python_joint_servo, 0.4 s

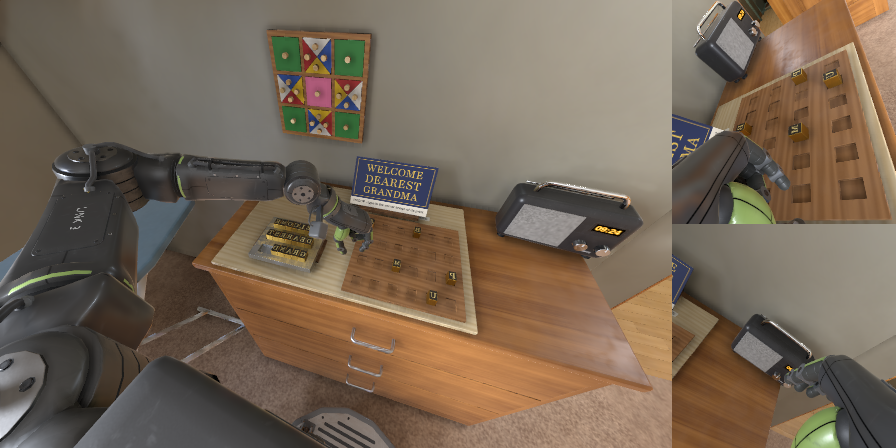R joints 116 67 -75 110 -92 96 -137, 436 -307 353, 0 0 -100, 100 0 0, 96, tips 15 -12 123, 21 106 124, 4 106 125, -13 107 122, -28 104 102. L joints 92 56 -102 113 87 -43 0, 453 142 78, 0 0 -100, -54 84 0, 17, tips 15 -25 125, 15 -69 126, 7 -43 74, -10 -40 66, -21 -39 60. Torso joints 408. Base. Head 24 45. Camera 97 32 534, 65 28 -71, 40 -92 0
right.servo_j([2.030, 1.169, -1.317, 1.921, -1.610, 1.673, -2.399])
right.gripper.move(0.096)
right.move_thumb(0.015, -0.012, 0.123)
right.move_index(0.021, 0.106, 0.124)
right.move_middle(0.004, 0.106, 0.125)
right.move_ring(-0.013, 0.107, 0.122)
right.move_little(-0.028, 0.104, 0.102)
left.servo_j([1.609, 0.970, -1.777, 1.969, 1.520, -0.758, -0.003])
left.gripper.move(0.017)
left.move_thumb(0.015, -0.025, 0.125)
left.move_index(0.015, -0.069, 0.126)
left.move_middle(0.007, -0.043, 0.074)
left.move_ring(-0.010, -0.040, 0.066)
left.move_little(-0.021, -0.039, 0.060)
torso.move(0.408)
base.move(0.000, 0.000, 0.000)
head.move(0.410, 0.784)

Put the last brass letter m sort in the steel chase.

right.servo_j([2.038, 1.170, -1.327, 1.921, -1.608, 1.669, -2.400])
left.servo_j([1.486, 0.772, -1.629, 2.060, 0.939, -1.084, 0.977])
left.gripper.move(0.016)
left.move_thumb(0.015, -0.024, 0.125)
left.move_middle(0.007, -0.043, 0.075)
left.move_little(-0.022, -0.039, 0.059)
